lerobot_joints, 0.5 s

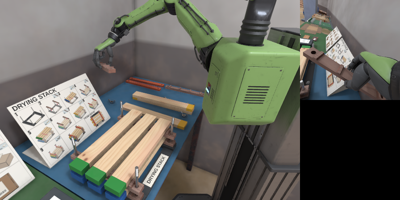R joints -32 129 84 39 122, 550 -378 299, -2 22 -98, 91 41 7, 26, tips 15 25 124, 24 66 126, 6 67 125, -10 43 56. Torso joints 685. Base. Camera 328 504 609, -2 -87 -50, -100 0 3
{"j1.pos": -31.8, "j2.pos": 129.2, "j3.pos": 84.4, "j4.pos": 38.7, "j5.pos": 121.6, "grip.pos": 27, "thumb_x.pos": 14.7, "thumb_y.pos": 25.4, "thumb_z.pos": 124.1, "index_x.pos": 23.5, "index_y.pos": 66.3, "index_z.pos": 125.6, "middle_x.pos": 6.3, "middle_y.pos": 66.7, "middle_z.pos": 125.2, "ring_x.pos": -10.1, "ring_y.pos": 42.7, "ring_z.pos": 56.1, "t1.pos": 685.1, "forward.pos": 0.0, "left.pos": 0.0, "turn_left.pos": 0.0}

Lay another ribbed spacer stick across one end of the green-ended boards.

{"j1.pos": -31.7, "j2.pos": 129.2, "j3.pos": 84.3, "j4.pos": 38.8, "j5.pos": 121.7, "grip.pos": 12, "thumb_x.pos": 17.7, "thumb_y.pos": 45.4, "thumb_z.pos": 118.1, "index_x.pos": 22.6, "index_y.pos": 55.4, "index_z.pos": 122.7, "middle_x.pos": 5.7, "middle_y.pos": 57.7, "middle_z.pos": 121.8, "ring_x.pos": -10.0, "ring_y.pos": 42.7, "ring_z.pos": 56.0, "t1.pos": 685.1, "forward.pos": -42.6, "left.pos": -1.2, "turn_left.pos": 3.4}
